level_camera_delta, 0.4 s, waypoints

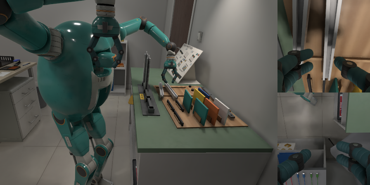R -104 146 580, 0 100 0, 99 0 11, 39, tips 0 -29 146, 12 28 147, -12 28 147. L 243 388 1125, 3 95 -32, 99 1 11, 33, tips 0 25 146, 12 -24 147, -12 -25 147. Base. Camera 482, 3 40 92, 100 -6 0

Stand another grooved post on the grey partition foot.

R500500500t500500500i500500500m500500500 L510533510481499497501t500500500i500500500m500500500 B500500500
